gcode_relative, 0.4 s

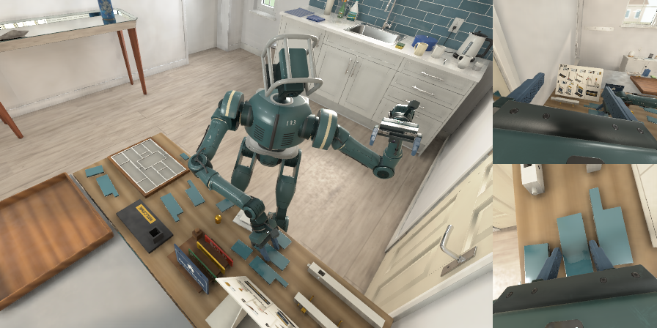R 550 94 18, 26 48 -84, 89 -46 1, 53. L 323 380 455, 95 -32 -7, -32 -93 -18, 110. Base. Camera 1035 14 936, -71 -9 -70, -22 97 9

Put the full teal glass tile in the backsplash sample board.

T1 G91 G1 X0.0 Y0.1 Z10.0 A0.0 B0.0 C0.0 S39.9
